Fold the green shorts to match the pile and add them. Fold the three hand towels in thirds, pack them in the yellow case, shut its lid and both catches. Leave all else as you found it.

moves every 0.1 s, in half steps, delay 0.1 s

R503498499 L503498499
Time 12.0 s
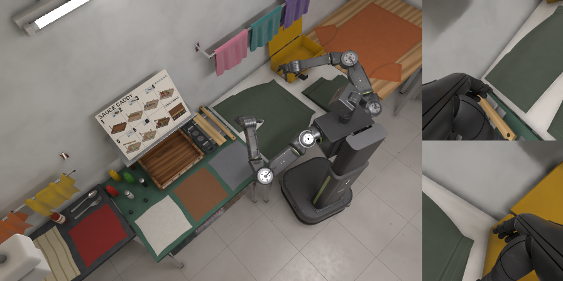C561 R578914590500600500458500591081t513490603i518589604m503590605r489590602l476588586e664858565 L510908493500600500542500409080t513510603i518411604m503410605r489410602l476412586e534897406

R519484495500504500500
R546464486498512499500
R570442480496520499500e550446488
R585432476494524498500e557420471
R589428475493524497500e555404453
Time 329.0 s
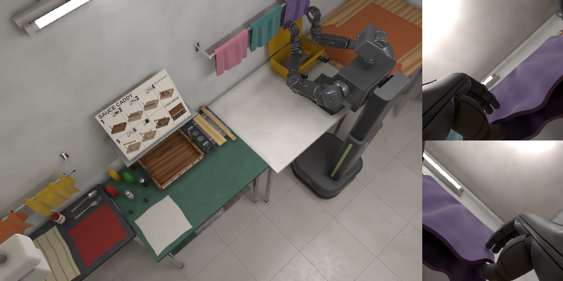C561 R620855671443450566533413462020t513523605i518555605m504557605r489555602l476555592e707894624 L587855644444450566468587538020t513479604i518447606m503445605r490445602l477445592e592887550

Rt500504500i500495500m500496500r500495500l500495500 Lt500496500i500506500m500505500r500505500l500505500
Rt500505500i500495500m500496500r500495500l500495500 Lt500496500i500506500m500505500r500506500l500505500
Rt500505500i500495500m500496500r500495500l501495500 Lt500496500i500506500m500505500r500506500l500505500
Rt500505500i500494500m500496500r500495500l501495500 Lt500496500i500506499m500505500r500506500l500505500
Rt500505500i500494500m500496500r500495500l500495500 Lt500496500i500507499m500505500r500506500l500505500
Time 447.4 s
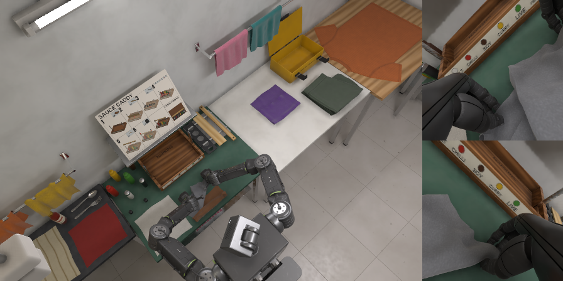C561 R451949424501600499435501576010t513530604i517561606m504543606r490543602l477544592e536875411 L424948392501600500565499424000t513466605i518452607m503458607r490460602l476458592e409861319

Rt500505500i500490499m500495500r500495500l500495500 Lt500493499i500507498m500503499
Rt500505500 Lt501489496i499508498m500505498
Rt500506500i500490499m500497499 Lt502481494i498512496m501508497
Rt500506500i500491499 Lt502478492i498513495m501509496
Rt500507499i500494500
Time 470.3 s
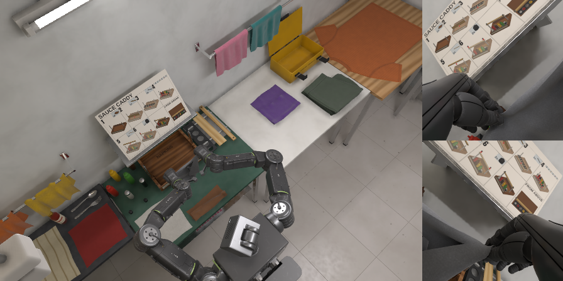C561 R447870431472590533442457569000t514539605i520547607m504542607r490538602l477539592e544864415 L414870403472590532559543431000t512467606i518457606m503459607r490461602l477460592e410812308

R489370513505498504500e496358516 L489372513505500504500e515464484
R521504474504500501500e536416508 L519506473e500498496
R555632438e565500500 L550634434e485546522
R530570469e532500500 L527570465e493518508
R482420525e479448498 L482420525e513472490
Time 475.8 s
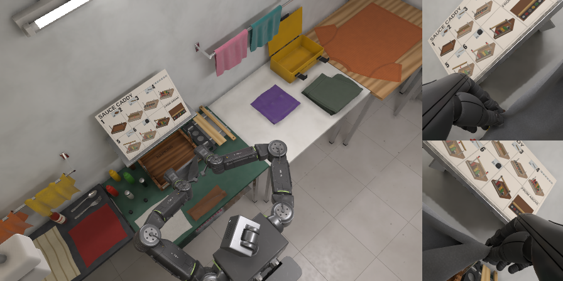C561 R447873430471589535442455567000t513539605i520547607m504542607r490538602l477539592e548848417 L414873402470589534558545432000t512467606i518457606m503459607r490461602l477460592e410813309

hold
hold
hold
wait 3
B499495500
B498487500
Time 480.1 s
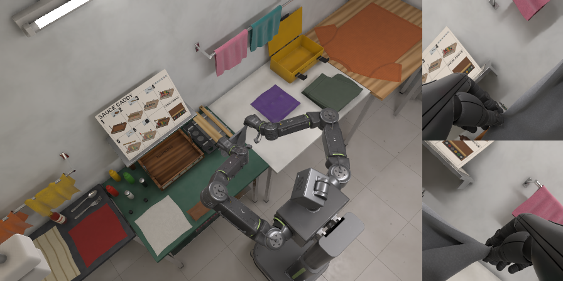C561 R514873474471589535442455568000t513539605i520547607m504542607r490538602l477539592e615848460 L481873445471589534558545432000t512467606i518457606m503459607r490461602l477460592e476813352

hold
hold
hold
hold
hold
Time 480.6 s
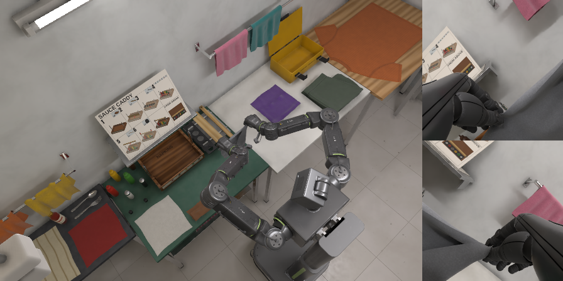C561 R514873474471589535442455568000t513539605i520547607m504542607r490538602l477539592e615848460 L481873445471589534558545432000t512467606i518457606m503459607r490461602l477460592e476813352

hold
R516506526 L516506526502500501500
R530512555502500501500 L528512554
R542518579503500503500 L542518579503500503500
R547520588 L547518588e538550578
R546518589503500503500 L547520588503500503500
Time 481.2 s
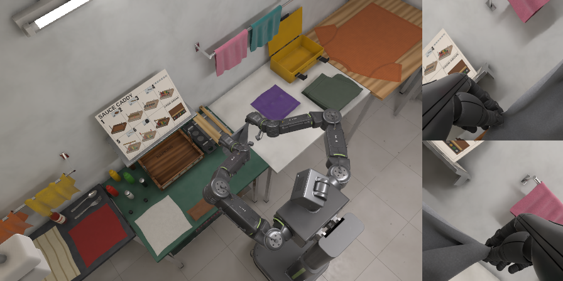C561 R518875483470589535442454567000t513539605i520547607m504542607r490538602l477539592e623850459 L485875454470589535558546433000t512467606i518457606m503459607r490461602l477460592e481817362

R545518587503500503500 L544520584504500501500
R544518584e537506493 L542520583506500502500
R544518584503500503500e533504494 L542518583
R546520585504502501500e526502495 L545518587506502502500e564564566
R545520582506502502500e519504495 L544518584506502502500e562580561
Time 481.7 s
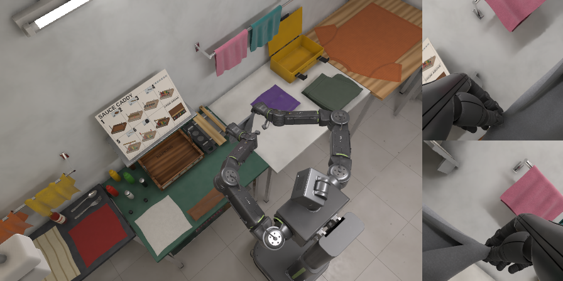C561 R527879501468588536443452566000t514539605i520547607m504542607r490538602l477539592e631851458 L494879473468588536557548433000t512467606i518457606m503459607r490461602l477460592e493828377

R532528565 L532528565e546584546
R521536545502500501500 L519536544e534580533
R510542530 L510544528e525576523
R508544518 L508546518e521572517
R513546499498500499500e496516500 L512548498500500500500e508564507
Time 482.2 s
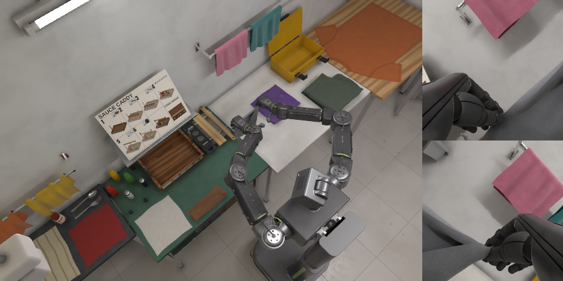C561 R533885513468587538443450566000t513539605i520547607m504542607r490538602l477539592e632853458 L500885485468587537556549434000t512467606i518457606m503459607r490461602l477460592e499841383

R521548478497500497500e515520495 L520550478499500497500e494558498
R526550461495500496500 L524550460497500497500e479550487
R527550453495500496500 L525550452496500494500e477552487
R526550450493500495500 L525550452493500495500e481560484
R527550453493500495500 L525552452493500495500e482566480
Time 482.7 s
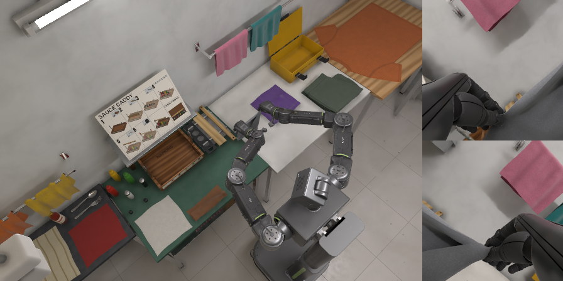C561 R537896510469588536443453567000t513539605i520547607m504542607r490538602l477539592e636857456 L504896481469588536557547433000t512467606i518457606m503459607r490461602l477460592e497852382

R527550455494500493500 L527552453493500495500e488574480
R527552453494500493500 L527550453494500493500e489566478
R527552453494500493500 L527550453494500493500e491546484
R527552453493500495500 L525550452493500495500e494528489
R527550453493500495500 L527552453493500495500e497522492
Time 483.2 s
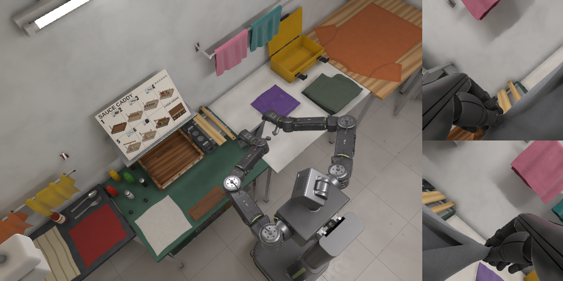C561 R543908500473591532441458569000t513539605i520547607m504542607r490538602l477539592e642860454 L510908471473591531559541431000t512466606i518457606m503459607r490461602l477460592e493866377

R527550455493500495500 L527550455493500495500
R525546454493500495500 L523548453493500495500
R519544452493500495500 L519542452494500493500e489510489
R515538450494500493500 L515540450494500493500e487488495
R514536454494500493500 L515538452493500495500e489476500
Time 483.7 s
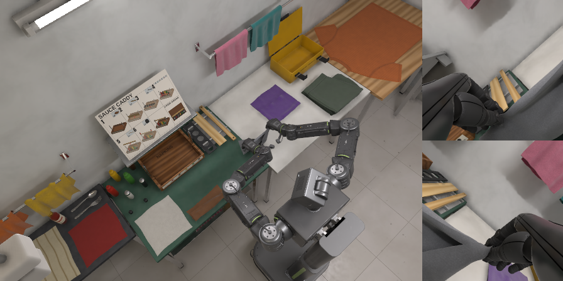C561 R549918490476593528440464571000t513539605i520547607m504542607r490538602l477539592e645863452 L515918462477593528561536429000t512466606i518457606m503459607r490461602l477460592e491869375

R511524466 L510526465e495480502
R507514481 Le500488504
R503504493498500499500
hold
R499498497
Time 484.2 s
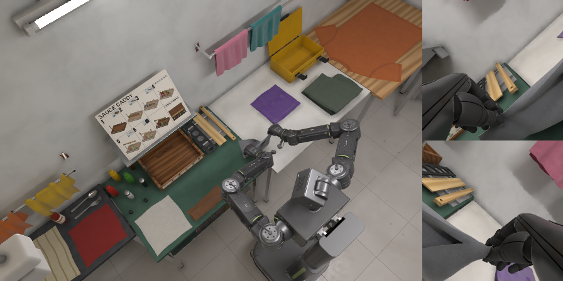C561 R551923485479594525439467572000t513539605i520547607m504542607r490538602l477539592e646863451 L517923457478594525561533428000t512466606i518457606m503459607r490461602l477460592e491866376

hold
hold
R505510483498500499500 L505512483499500497500e498496499
R511524468497500497500 L509524467495500496500e497490501
R513534456495500496500 L511536455494500493500e494486500
R515538452494500493500 L514538449494500493500e496490500
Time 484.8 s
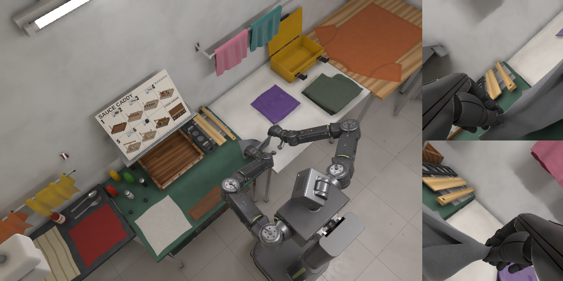C561 R551925482479595524438468572000t513539605i520547607m504542607r490538602l477539592e646864451 L518925454480595524562531428000t512466606i518457606m503459607r490461602l477460592e490865376

R515538450494500493500 L514538449493500495500e497490501
R513538451494500493500 L513536451493500495500e499492502
R501526455495500496500 L501526455e490494494
R486516460 L484516459495500496500e478494485
R472506463 L472506463e473494481
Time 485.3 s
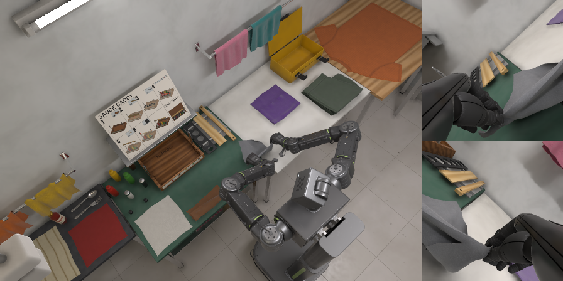C561 R554933473483596520437474573000t513539605i520547607m504542607r490538602l477539592e645867451 L520932444483596520563527427000t512466606i518457606m503459607r490461602l477460592e488863375

R467504463498500499500 L467504463
R467502463 L467502463
R469502464499500497500 L467502463
R467502463 L467502463498500499500
R467502463 L467504463
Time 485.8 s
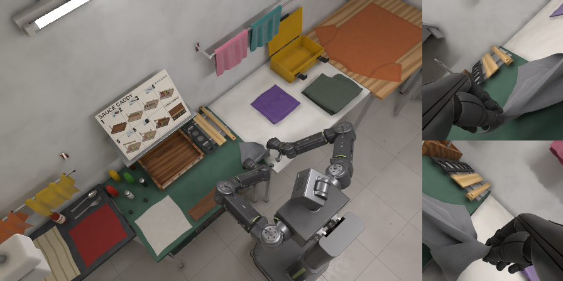C561 R547934466484597519437475574000t513539605i520547607m504542607r490538602l477539592e639871452 L514933437484597519563525426000t512466606i518457606m503459607r490461602l477460592e481862369

R467502463498500499500 L465504463e472490474
R467502463 L467504463498500499500
R467502463 L467502463
R467502463e459514505 L466502465498498499500
R467502463 L467502463
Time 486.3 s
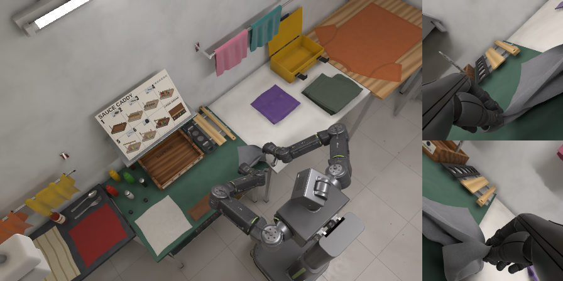C561 R541934459484597518437476574000t513539605i520547607m504542607r490538602l477539592e633875452 L508934431485597518563524426000t512466606i518457606m503459607r490461602l477460592e477861364

R466502465499500497500t501518493 L467504463498500499500
R468502466 L467504463498500499500
R469504464 L468504466
R477510467 L477510467498500499500e482494476
R486516471 L486516471
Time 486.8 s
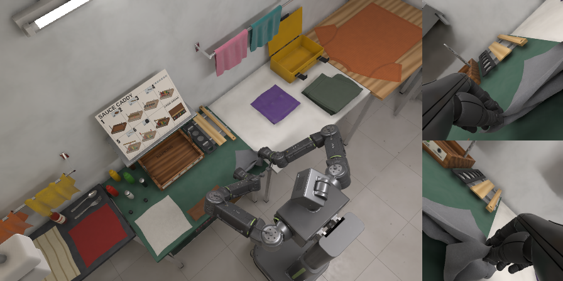C561 R534935452486597518437477574000t513539605i520547607m504542607r490538602l477539592e623879453 L500935423485597517563523426000t512466606i518457606m503459607r490461602l477460592e470860356

R493520474498500499500 L491520473499500497500
R495522474 L495522474
R497522475 L495524474
R497522475 L495522474498500499500
R497522475 L495522474
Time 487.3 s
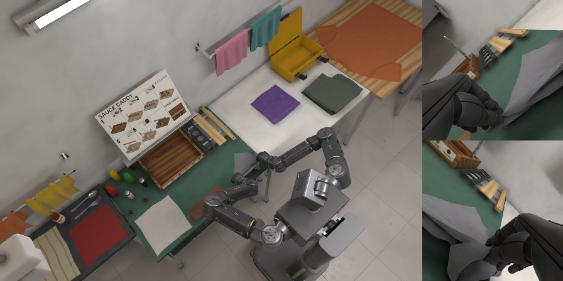C561 R532940446486598517437478574000t513539605i520547607m504542607r490538602l477539592e620883451 L499940418486598517564522426000t512466606i518457606m503459607r490461602l477460592e469862353

R497522475498500499500 L497522475
R498516482 L498516482
hold
hold
hold
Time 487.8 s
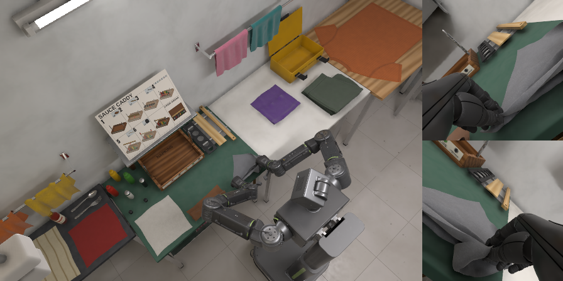C561 R531943443486598516437479575000t513539605i520547607m504542607r490538602l477539592e619885450 L498943414486598516564521426000t512466606i518457606m503459607r490461602l477460592e468864351

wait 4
L498498499
hold
hold
L501500498
hold
hold
R501500496t501514494i497489496m499495497r499502500l499503500 L501500496t502482494i499509496m500505497r499498500l499498500
